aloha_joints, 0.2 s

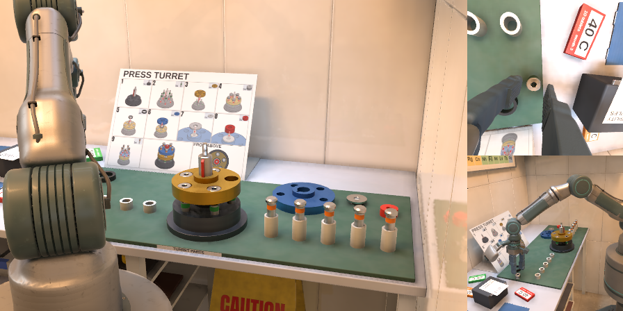R joints -48 48 74 6 52 46, 486 528 64, 1 13 -99, 3 99 13, 42. Torso joints 44. Base. Camera -405 -563 556, 80 50 -34, 53 -85 -1
[-0.830, 0.846, 1.290, 0.105, 0.902, 0.802, 0.46, 0.044, 0.000, 0.000, 0.000]

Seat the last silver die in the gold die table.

[-0.830, 0.849, 1.292, 0.105, 0.896, 0.801, 0.46, 0.044, 0.000, 0.000, 0.000]
